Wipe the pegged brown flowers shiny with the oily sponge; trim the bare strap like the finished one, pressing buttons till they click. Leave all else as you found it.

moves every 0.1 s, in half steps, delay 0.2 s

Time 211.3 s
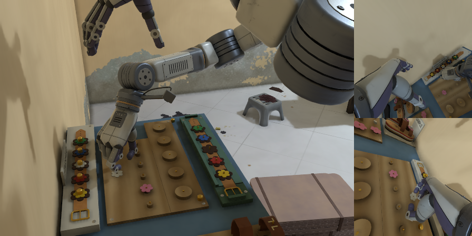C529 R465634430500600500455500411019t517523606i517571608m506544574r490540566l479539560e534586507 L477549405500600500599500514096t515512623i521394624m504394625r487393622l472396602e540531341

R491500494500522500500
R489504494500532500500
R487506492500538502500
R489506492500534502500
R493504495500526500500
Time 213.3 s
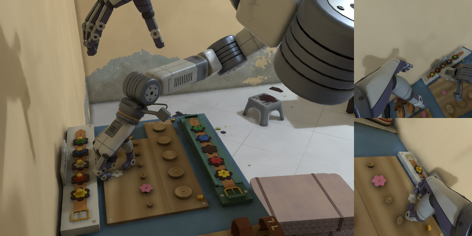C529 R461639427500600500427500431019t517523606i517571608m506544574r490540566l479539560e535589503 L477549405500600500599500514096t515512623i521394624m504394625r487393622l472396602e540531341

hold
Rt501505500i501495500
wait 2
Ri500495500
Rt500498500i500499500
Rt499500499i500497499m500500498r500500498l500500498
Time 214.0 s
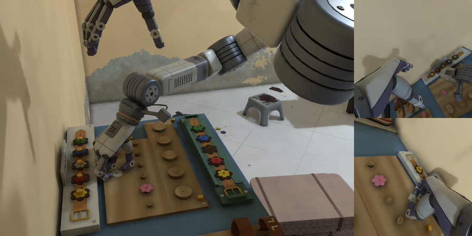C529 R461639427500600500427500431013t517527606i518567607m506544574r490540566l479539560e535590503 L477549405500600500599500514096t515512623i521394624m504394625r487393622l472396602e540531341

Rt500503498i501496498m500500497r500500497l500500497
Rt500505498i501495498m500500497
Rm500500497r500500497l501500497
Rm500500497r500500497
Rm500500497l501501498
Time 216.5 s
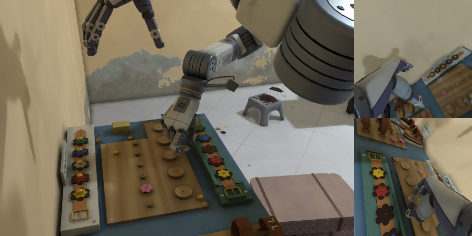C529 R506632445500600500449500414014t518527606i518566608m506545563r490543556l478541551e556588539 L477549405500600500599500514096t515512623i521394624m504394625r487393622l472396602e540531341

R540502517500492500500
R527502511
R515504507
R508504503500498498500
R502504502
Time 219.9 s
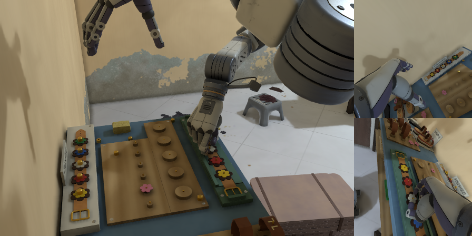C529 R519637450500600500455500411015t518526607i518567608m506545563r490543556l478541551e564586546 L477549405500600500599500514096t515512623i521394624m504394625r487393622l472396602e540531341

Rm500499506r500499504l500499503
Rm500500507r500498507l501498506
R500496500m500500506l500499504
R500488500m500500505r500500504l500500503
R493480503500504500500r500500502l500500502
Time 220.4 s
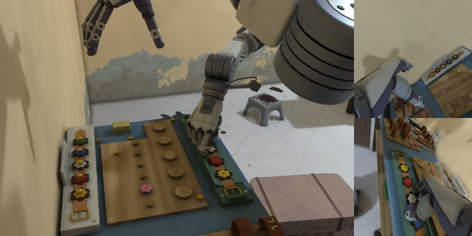C529 R519637450500600500455500411019t517523607i517570608m506544569r490541561l479540555e564586546 L477549405500600500599500514096t515512623i521394624m504394625r487393622l472396602e540531341

R478474509500512500500m500500502r500500502
R459478515500520500500
R438488522500526500500r500500502l501500501
R418498527500532500500
R406502531502538502500l500500501
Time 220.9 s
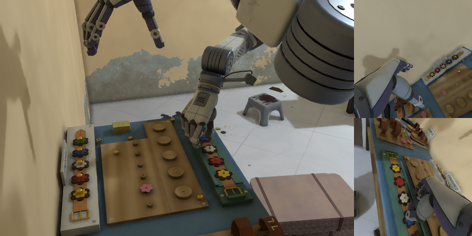C529 R514632452500600500447500415019t517523607i517570608m506544574r490541565l478539558e563585547 L477549405500600500599500514096t515512623i521394624m504394625r487393622l472396602e540531341

R401504534502540500500
R399504536500540500500r500499500
R397504536500540502500
R397506536502542502500
R403504533502540502500
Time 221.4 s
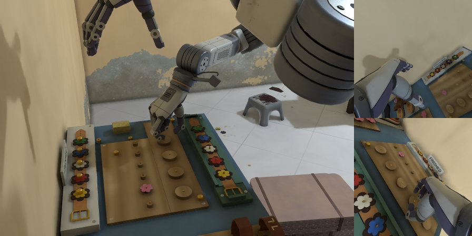C529 R487633461500600500420500440019t517523607i517570608m506544574r490540566l478539559e557587541 L477549405500600500599500514096t515512623i521394624m504394625r487393622l472396602e540531341

R414504528500534502500
R431504523500528502500e474500475
R448506520500522500500e479498480
R463506514502514500500
R478510509502508500500
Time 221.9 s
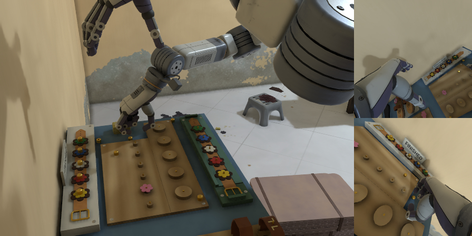C529 R468634468500600500407500464019t517523607i517570608m506544574r490540566l478539559e552589535 L477549405500600500599500514096t515512623i521394624m504394625r487393622l472396602e540531341

R489508502500504502500
R496506501
hold
R500502500
hold
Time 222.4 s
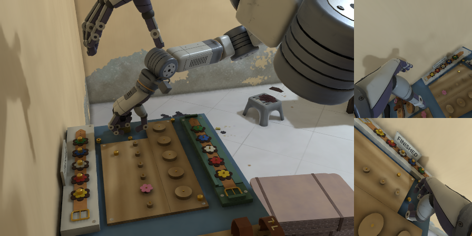C529 R464635470500600500405500469019t517523607i517570608m506544574r490540566l478539559e550589532 L477549405500600500599500514096t515512623i521394624m504394625r487393622l472396602e540531341

hold
hold
R500508498t500501499i499499499
R500516498t500504499i500496499m500500499r500501498l501500499
R500522498t500501500i500499500m500500501r500501500l501500500
R502522500t500503499i500497499m500500499r500500499l501500499
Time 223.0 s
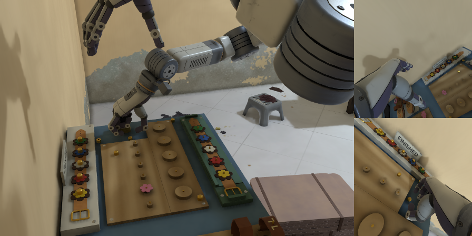C529 R464637469500600500405500469018t517524606i517570607m506544574r490540566l478539559e550589532 L477549405500600500599500514096t515512623i521394624m504394625r487393622l472396602e540531341

R502518498t501503500i500498500m500500501r500500501l500500501
R500512498t500501500
Rt501502499i501496499m500500498r500500498l500500498
R500502502t500499500i500499500m500500501r499500500l500499500
Rt500502499i500497499m500500499r500500499l500500499
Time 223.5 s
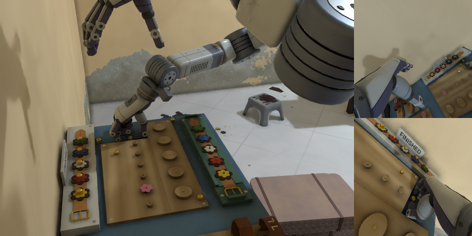C529 R464641469500600500405500469013t517527606i517566607m506544574r490540566l479539559e551591531 L477549405500600500599500514096t515512623i521394624m504394625r487393622l472396602e540531341

Rt500500501i500500501m500500501r500500501l500500501
R500500500t500503500i500497500m500500499r500500499l500500499
Rt500500501i500501501m500500501r500500501l500500501
hold
Rt500504501i500496501
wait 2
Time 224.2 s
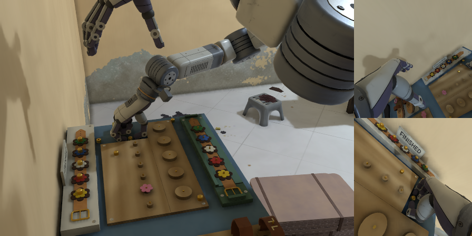C529 R464641469500600500405500469010t517529606i518565608m506543574r490540566l478539559e551591531 L477549405500600500599500514096t515512623i521394624m504394625r487393622l472396602e540531341

Rt500503500i501495500
Ri501494500
Ri500497500
Rt500500498i500498498
R500502500t501503497i501498497m500500497r500500497l501500497
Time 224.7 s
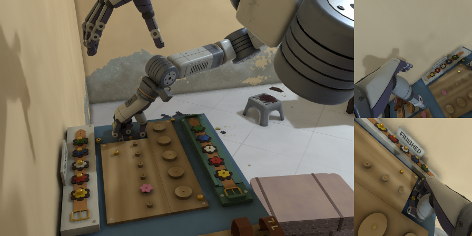C529 R464641469499600500405499469003t517533607i518558609m506543574r490540566l478539559e551591531 L477549405500600500599500514096t515512623i521394624m504394625r487393622l472396602e540531341

hold
Rt501504499i501496499m500500497r500500497
Rm500500497r500500497l501500498
Rm500500497r500500497l500500498
Ri500496498m500500497l500500498
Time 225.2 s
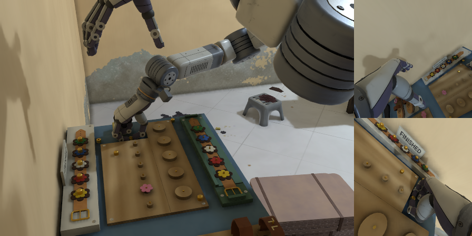C529 R464641469500600500405500469002t518534606i519558608m506544571r490540563l479539557e551591531 L477549405500600500599500514096t515512623i521394624m504394625r487393622l472396602e540531341

R500500500m500500497r500500497l500501498
R500494500
R500486500m500500497r500501498l500501498
R502476498500496500500
R509470495500492498500
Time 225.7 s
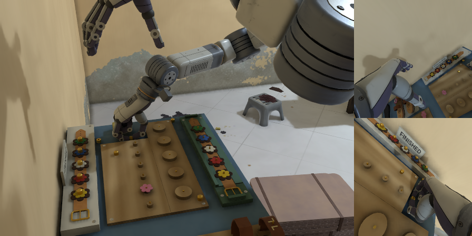C529 R464640469500600500405500469002t518534606i518557608m506544566r490540559l479540553e550591531 L477549405500600500599500514096t515512623i521394624m504394625r487393622l472396602e540531341

R528470490500484498500m500501499r499501499l500501499
R552474482500476500500
R575484474500468500500
R593492465500462500500
R604496460500458498500
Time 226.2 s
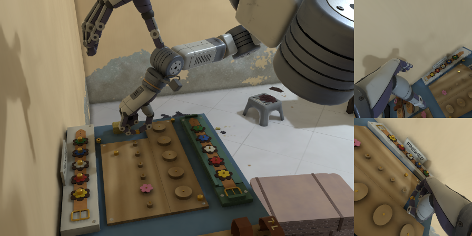C529 R471634466500600500410500457002t518534606i518557608m506544564r490541558l478541552e551588535 L477549405500600500599500514096t515512623i521394624m504394625r487393622l472396602e540531341

R610496459500456498500
R612496460500454498500
R610498461498454498500
R597496465498460498500
R584498469500466498500
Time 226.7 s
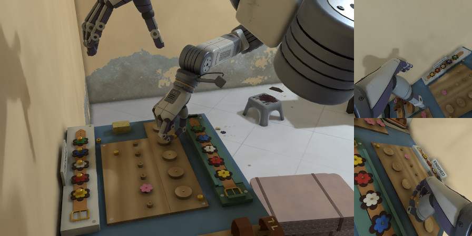C529 R501632455500600501435501424002t518534606i518557608m506545564r490542557l478541552e560586544 L477549405500600500599500514096t515512623i521394624m504394625r487393622l472396602e540531341

R563498474500474500500
R550502482500480498500
R532502489498488498500
R519504493498492498500
R509506495500496500500
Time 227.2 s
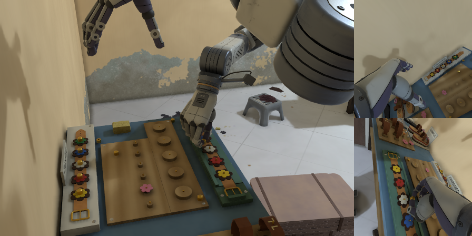C529 R516632450501600501453501412002t518534606i518557608m506545564r490542557l478541552e562586545 L477549405500600500599500514096t515512623i521394624m504394625r487393622l472396602e540531341

hold
R500502500
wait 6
R502500500
R506502503
R508504503
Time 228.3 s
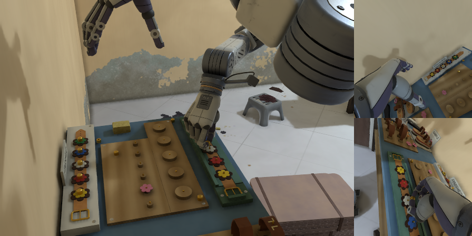C529 R518633449501600501455501411002t518534606i518557608m506545564r490542557l478541552e562586545 L477549405500600500599500514096t515512623i521394624m504394625r487393622l472396602e540531341

R506506503
R504506503
R502506500
R502506500
R500506500
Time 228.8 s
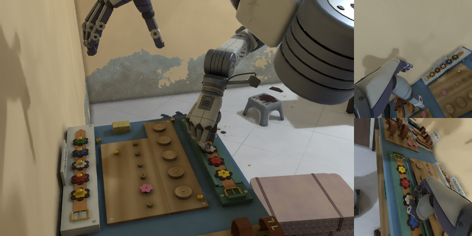C529 R519634450501600501455501411002t518534606i518557608m506545564r490542557l478541552e563586546 L477549405500600500599500514096t515512623i521394624m504394625r487393622l472396602e540531341

R500504500
R500504500
R500504500
R500506500
hold
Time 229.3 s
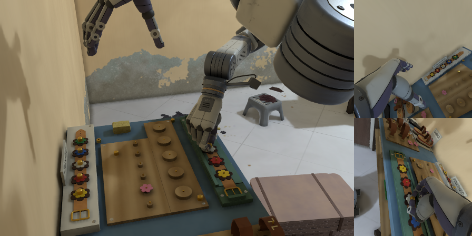C529 R519635450501600501455501411002t518534606i518557608m506545564r490542557l478541552e563587546 L477549405500600500599500514096t515512623i521394624m504394625r487393622l472396602e540531341

R500502500
hold
hold
Rt500502499i500498499
Rt501500500i500499500
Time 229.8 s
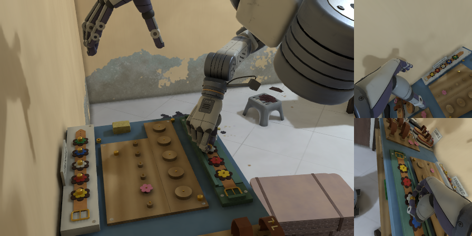C529 R519636450501600501455501411002t518534606i518557608m506545564r490542557l478541552e563587546 L477549405500600500599500514096t515512623i521394624m504394625r487393622l472396602e540531341

Rt500498500i500502500
Rt500495500i500504500
Rt499493500i499508499m500499502r500500502l500500502
Ri499508499m500499506r500498503l501498503
Rt499499500i499505500m500499507r500499506l501498503
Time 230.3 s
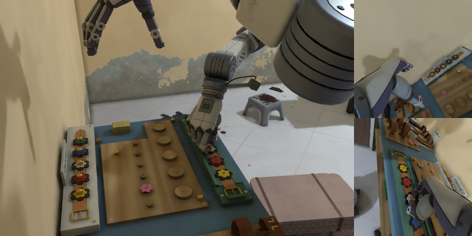C529 R519636450501600501455501411007t518530606i518560608m506545564r490542557l478541552e563587546 L477549405500600500599500514096t515512623i521394624m504394625r487393622l472396602e540531341

Rt500501500i500501500m500500506l500499502
R500496500m500500504r500500504l500500502
R500488500m500500503l500500502
R497478491r500500502
R496474477r500500502l500500502e478500484
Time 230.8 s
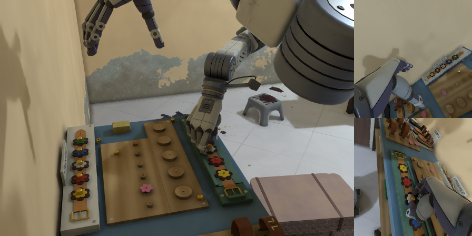C529 R519635450501600501455501411012t518528607i518566608m506543572r490540564l478540556e563586546 L477549405500600500599500514096t515512623i521394624m504394625r487393622l472396602e540531341

R493478454e467512466
R489488431l500500502
R484498414l501500501
R482502402
R481502395l501500501
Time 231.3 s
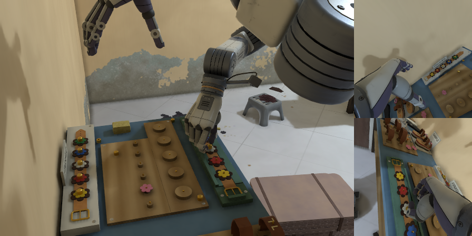C529 R517631439501600501455501411011t518528607i518566608m506543574r490540566l478540559e555591535 L477549405500600500599500514096t515512623i521394624m504394625r487393622l472396602e540531341

R483502396498500502500
R484502400
R486504413
R487504429
R491504446
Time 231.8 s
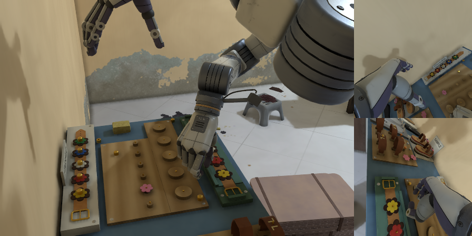C529 R513631416501600500455500411011t518528607i518566608m506543574r490540566l479539560e547597516 L477549405500600500599500514096t515512623i521394624m504394625r487393622l472396602e540531341

R494506464
R497508479
R497508491
R499506496
hold
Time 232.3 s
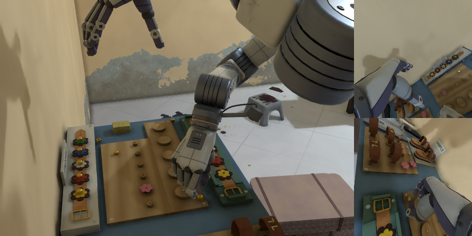C529 R510633403500600500455500411011t518528607i518566608m506543574r490540566l479540560e544599503 L477549405500600500599500514096t515512623i521394624m504394625r487393622l472396602e540531341

R500502500
hold
hold
R502508500
R502516500
R502522502502498500500
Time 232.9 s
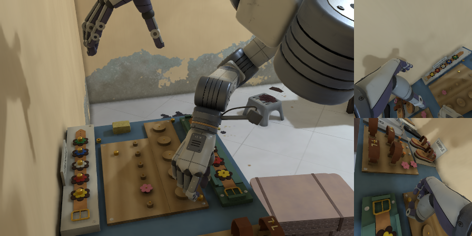C529 R510634403500600500455500411011t518528607i518566608m506543574r490540566l479540560e544599503 L477549405500600500599500514096t515512623i521394624m504394625r487393622l472396602e540531341

R500520500
R500516500
R500512500
R500508500
R500504500
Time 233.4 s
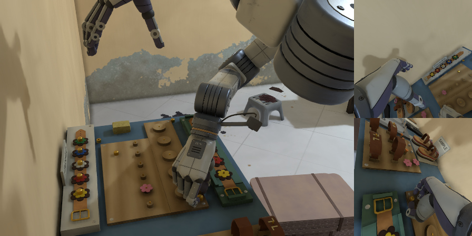C529 R510638403500600500456500410011t518528607i518566608m506543574r490540566l479540560e545600503 L477549405500600500599500514096t515512623i521394624m504394625r487393622l472396602e540531341

hold
hold
Rt500505500i500495500
hold
hold
Ri501495500
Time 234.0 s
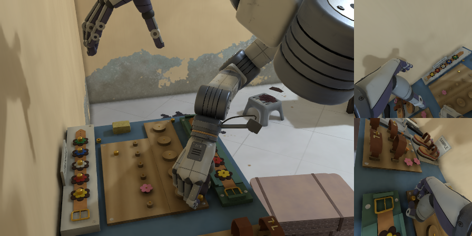C529 R510639403500600500455500410008t518530607i518564608m506543574r490540566l479540560e545601503 L477549405500600500599500514096t515512623i521394624m504394625r487393622l472396602e540531341

Rt500501500i501495500
Rt500498500
Rt500499499i500500499
Rt500502498i500499498m500500499r500500498l500500499
Rt501504498i500498499m500500497r500500497l500500497
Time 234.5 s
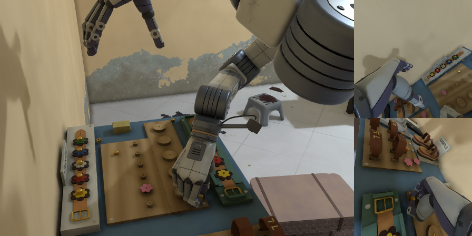C529 R510639403500600500455500410004t517532607i519558608m506543574r490540566l479540560e545601503 L477549405500600500599500514096t515512623i521394624m504394625r487393622l472396602e540531341

Ri500497499
Rt500502499i500496499m500500497r500500497
Rt500502499m500500497r500500497l501501498
Rm500500497l501501498
Rt500502499i501496498m500500497r500500497l500501498
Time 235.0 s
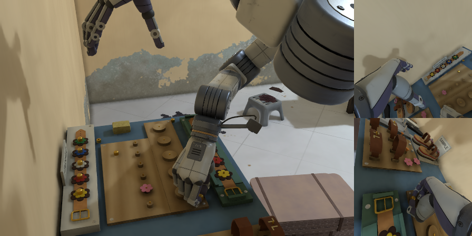C529 R510639403500600500455500410002t518534605i518557607m507543570r490540563l479540557e545601503 L477549405500600500599500514096t515512623i521394624m504394625r487393622l472396602e540531341

Rm500500497r500500497l500500498
hold
R500494500m500501498r500501498l500501498
R502486500
R503478505
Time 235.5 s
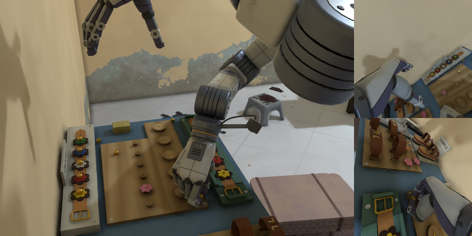C529 R510639403500600500455500410001t518534606i519557607m507544566r490540559l478541553e545601503 L477549405500600500599500514096t515512623i521394624m504394625r487393622l472396602e540531341

R510476514m500500499r500502499
R521478530
R535482548
R542488562498502500500
R546492564
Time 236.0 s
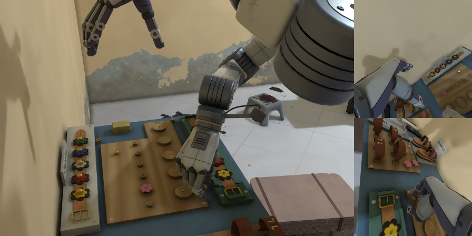C529 R513634407500600500455500410002t518534606i519557607m507544565r490542557l478542552e545600506 L477549405500600500599500514096t515512623i521394624m504394625r487393622l472396602e540531341

R539498555
R530500541
R520502528
R513504516
hold
